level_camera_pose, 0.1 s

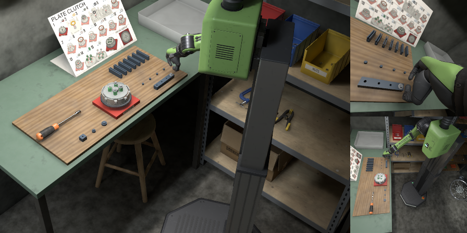R 40 1393 1800, 0 100 0, -48 0 88, 7, tips 17 30 107, 18 61 108, 6 44 74, -9 40 66. Base. Camera 2317, 3 69 73, 100 -4 0
R510848700500600500452500588007t500500500i500500500m500500500r500500500 B500500500

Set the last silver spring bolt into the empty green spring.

R511848700501600501453500588004t500502500i500499499r499500500
